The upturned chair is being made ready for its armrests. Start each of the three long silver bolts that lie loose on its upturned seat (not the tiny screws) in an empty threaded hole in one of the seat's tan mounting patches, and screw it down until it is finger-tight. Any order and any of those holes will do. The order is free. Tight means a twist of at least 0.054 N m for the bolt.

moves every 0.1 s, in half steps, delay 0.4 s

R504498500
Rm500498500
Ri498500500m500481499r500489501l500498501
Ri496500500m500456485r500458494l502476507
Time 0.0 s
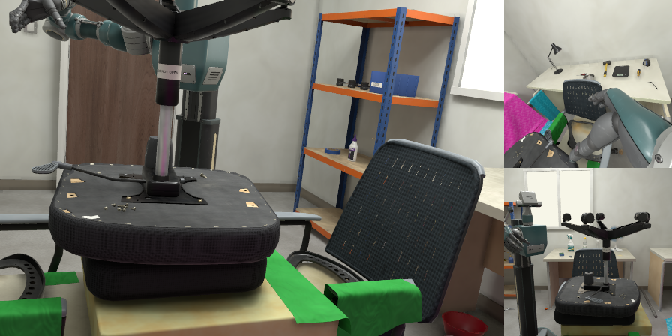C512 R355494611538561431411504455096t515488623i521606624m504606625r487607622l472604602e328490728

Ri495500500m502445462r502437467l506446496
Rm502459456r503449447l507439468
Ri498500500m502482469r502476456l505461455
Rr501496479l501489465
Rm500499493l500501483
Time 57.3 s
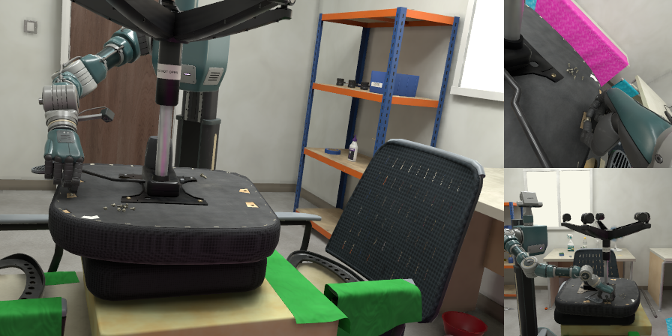C512 R412582518504600492543491410001t518534606i518557608m506544573r490541566l479540560e377531623

Rt491502500i508496500
Rt495503500i504496499
Rt500504500i500495499
Rt504506499i497494498
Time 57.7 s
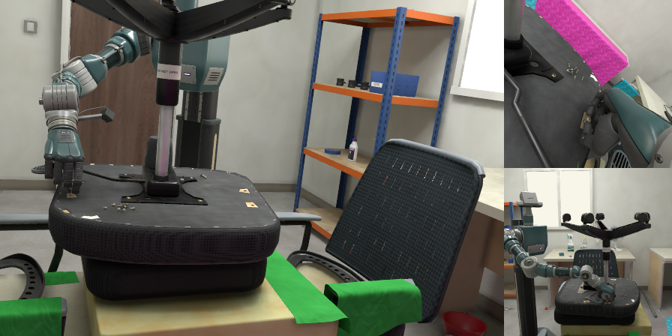C512 R412582518504600492543491410004t513533606i523560608m506544573r490541566l479540560e377531623

Rt504506499i496494499
Rt504504499
Rt504502499i498498499
Ri498498498
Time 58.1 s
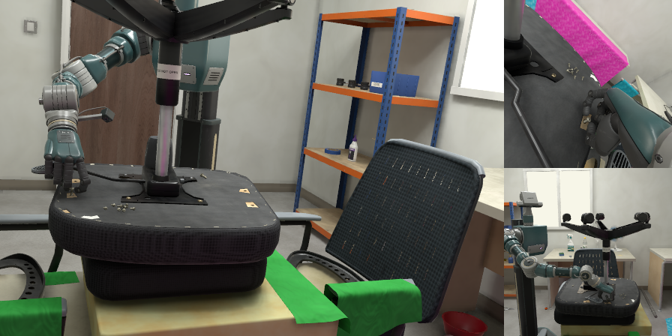C512 R412582518504600492543491410000t509537606i526554607m506544573r490541566l479540560e377531623

Rt505502498i497498498
Rt505502498i497498498
Rt506503498i497498498
Ri497498498
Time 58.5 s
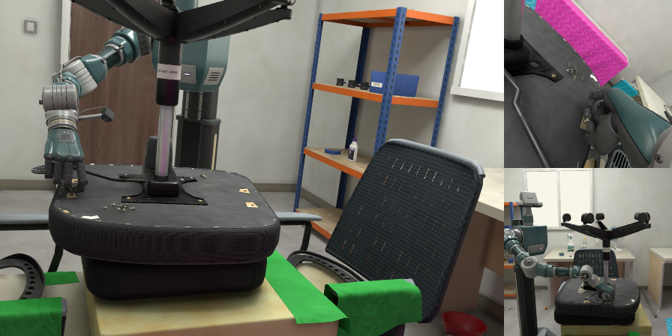C512 R412582518504600492543491410000t512537606i524554608m506544573r490541566l479540560e377531623

Rt505503498
hold
Rt502499500i500502500
Rt501497500i499505500
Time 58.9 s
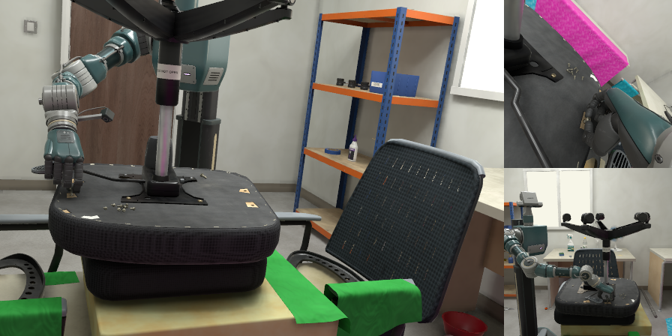C512 R412582518504600492543491410000t516536606i519556608m506544573r490541566l479540560e377531623

Rt500497500i500505500
Rt496499500i503503500
Rt492501500i507499500
Rt490502500i509496500
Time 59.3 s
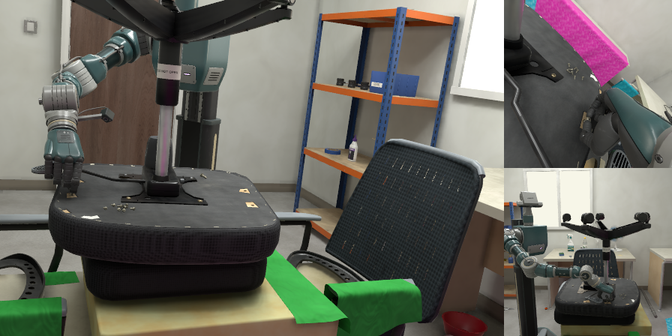C512 R412582518504600492543491410003t518533606i518559608m506544573r490541566l479540560e377531623

Rt493502500
Rt498503500i501495500
Rt503505499i497494499
Rt505506499i496493498
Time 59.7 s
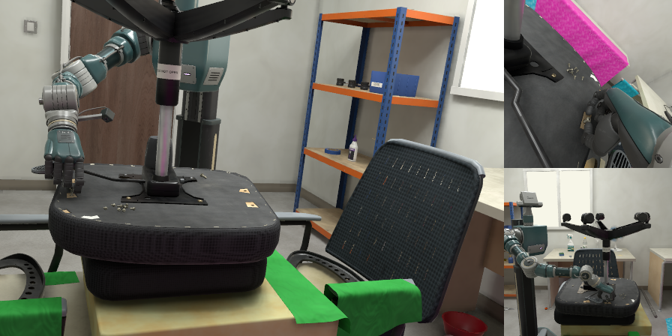C512 R412582518504600492543491410002t509534606i527558608m506544573r490541566l479540560e377531623

Ri497496498
Rt504503499
Ri498498499
Rt504502499i497498499
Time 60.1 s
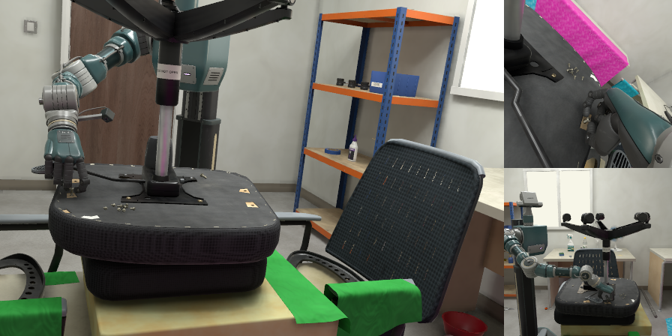C512 R412582518504600492543491410000t510537606i525553607m506544573r490541566l479540560e377531623

Rt505502498i497498498
Rt506502498i497498498
Rt506503498i497498498
hold
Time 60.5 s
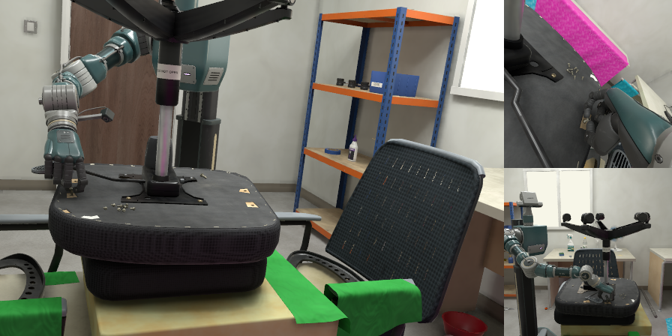C512 R412582518504600492543491410000t512537606i523554608m506544573r490541566l479540560e377531623

Rt504504498
Rt502499500i499501500
Rt502498500i499504500
Rt501497500i499505500
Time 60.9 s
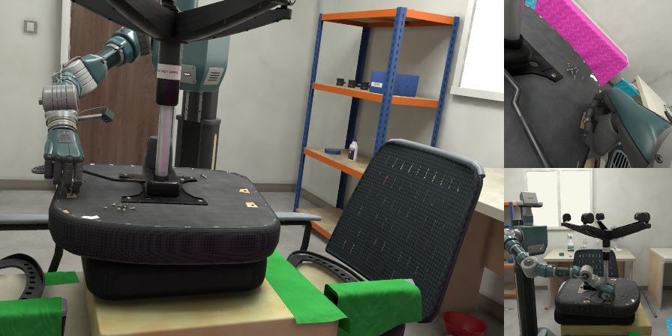C512 R412582518504600492543491410000t516536606i519556608m506544573r490541566l479540560e377531623

Rt498498500i502503500
Rt494500500i506501500
Rt491501500i509498500
Rt491502500i507497500
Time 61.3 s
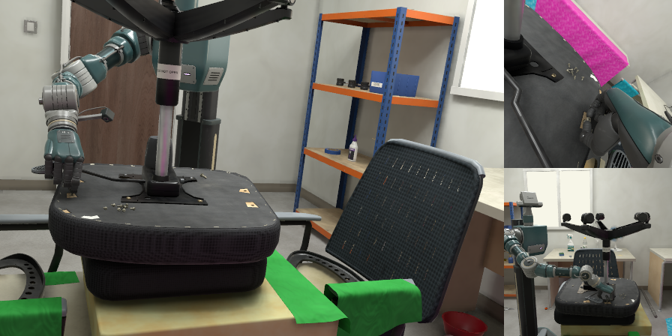C512 R412582518504600492543491410003t518534606i518559608m506544573r490541566l479540560e377531623

Rt495503499i503495499
Rt501505499i499494498
Rt504506499i496493498
Rt505505500
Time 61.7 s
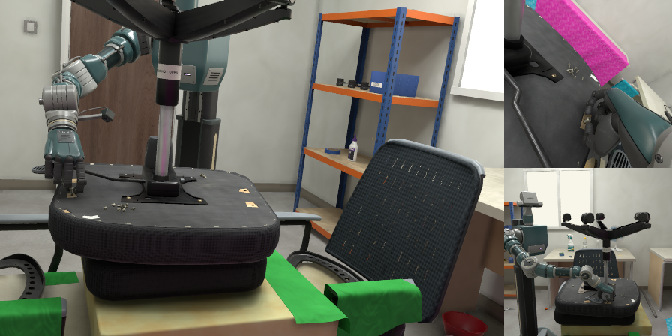C512 R412582518504600492543491410002t508534606i527558608m506544573r490541566l479540560e377531623

hold
Rt504502499i498498499
Rt504502499i497498499
Rt505502498
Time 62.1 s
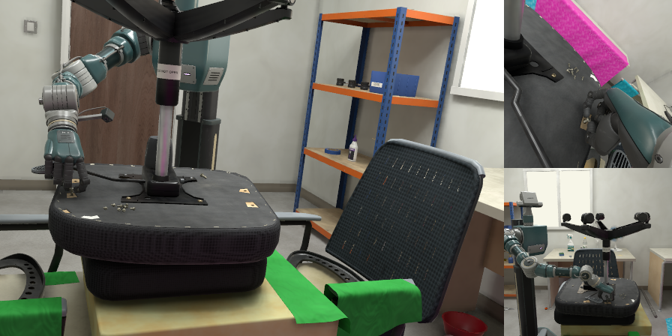C512 R412582518504600492543491410000t510538606i525553607m506544573r490541566l479540560e377531623

Rt506502498i497498498
Ri497498498
Rt505503498
Rt505503498
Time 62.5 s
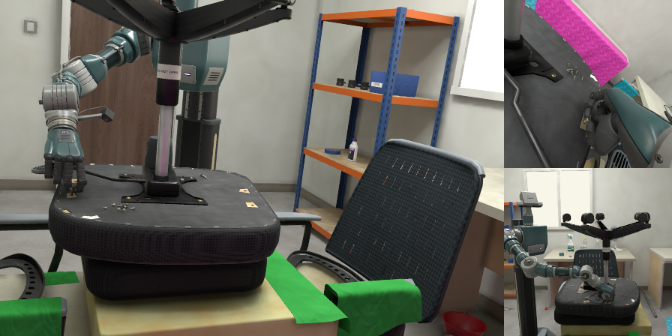C512 R412582518504600492543491410000t513537606i522554608m506544573r490541566l479540560e377531623

Rt503499500i499501500
Rt502498500i499503500
Rt501497500i499505500
Rt499498500i500504500
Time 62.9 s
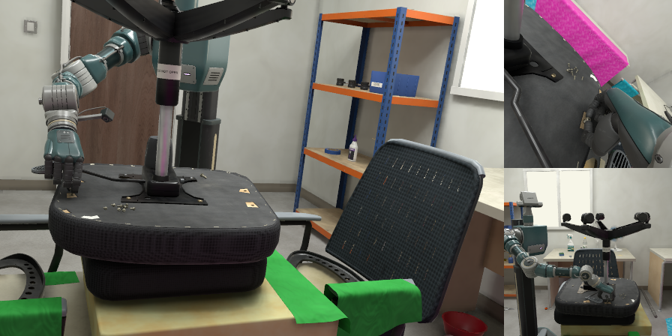C512 R412582518504600492543491410000t517535606i519555608m506544573r490541566l479540560e377531623

Rt495499500i504502500
Rt492501500i508499500
Rt491502500i509496500
Rt494503500i505496500
